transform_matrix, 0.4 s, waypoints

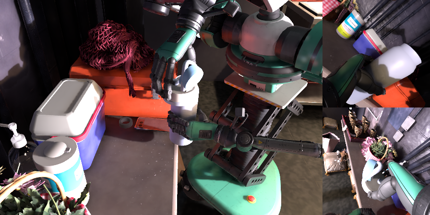R 565 60 340, 0 17 -99, 100 2 0, 70, tips 15 9 125, 22 94 127, 4 93 125, -12 90 122, -28 91 108. L 436 -44 148, -28 -96 2, -96 28 0, 81, tips 13 3 124, 20 -94 126, 3 -94 125, -13 -95 122, -28 -94 107. Camera 956 438 661, -54 -62 -58, -75 66 0
right matrix: -0.021 1.000 0.001 0.565 0.985 0.020 0.172 0.060 0.172 0.004 -0.985 0.340; gripper: 0.070; thumb: 0.015 0.009 0.125; index: 0.022 0.094 0.127; middle: 0.004 0.093 0.125; ring: -0.012 0.090 0.122; little: -0.028 0.091 0.108
left matrix: 0.005 -0.961 -0.277 0.436 0.015 0.277 -0.961 -0.044 1.000 0.001 0.016 0.148; gripper: 0.081; thumb: 0.013 0.003 0.124; index: 0.020 -0.094 0.126; middle: 0.003 -0.094 0.125; ring: -0.013 -0.095 0.122; little: -0.028 -0.094 0.107

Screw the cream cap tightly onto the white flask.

right matrix: -0.020 1.000 0.002 0.567 0.985 0.019 0.172 0.060 0.172 0.006 -0.985 0.348; gripper: 0.054; thumb: 0.017 0.050 0.115; index: 0.020 0.075 0.128; middle: 0.004 0.072 0.122
left matrix: 0.005 -0.961 -0.275 0.434 0.012 0.275 -0.961 -0.044 1.000 0.002 0.013 0.151; gripper: 0.066; thumb: 0.016 -0.046 0.119; index: 0.020 -0.069 0.125; middle: 0.004 -0.081 0.124; ring: -0.013 -0.088 0.123; little: -0.028 -0.092 0.109
